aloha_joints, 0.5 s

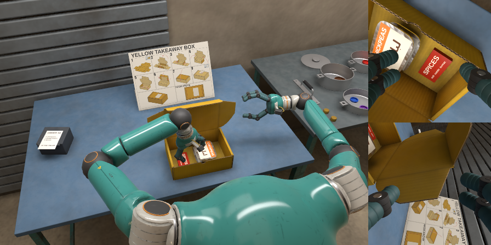R joints 50 48 -12 64 132 -76 -71, 589 -216 215, 20 98 -9, 19 5 98, 65, tips 0 -42 145, 12 41 146, -12 40 146. L joints 78 46 -53 114 71 -91 16, 457 54 147, 19 -18 -96, -43 87 -25, 65, tips 0 42 146, 12 -41 147, -12 -40 147. Torso joints 458. Base. Camera -307 228 1029, 72 -14 -68, -22 -98 -3
[1.366, 0.799, -0.930, 1.983, 1.242, -1.582, 0.277, 0.52, 0.000, 0.042, 0.146, 0.012, -0.041, 0.147, -0.012, -0.040, 0.147, 0.871, 0.832, -0.211, 1.124, 2.298, -1.324, -1.232, 0.52, 0.000, -0.042, 0.145, 0.012, 0.041, 0.146, -0.012, 0.040, 0.146, 0.458, 0.000, 0.000, 0.000]

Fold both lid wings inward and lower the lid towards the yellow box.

[1.053, 1.123, -0.565, 1.836, 1.700, -1.397, 0.263, 0.52, 0.000, 0.042, 0.146, 0.012, -0.041, 0.147, -0.012, -0.041, 0.147, 0.966, 1.011, -0.423, 1.248, 2.251, -1.163, -0.413, 0.52, 0.000, -0.042, 0.146, 0.012, 0.041, 0.146, -0.012, 0.041, 0.146, 0.457, 0.000, 0.000, 0.000]
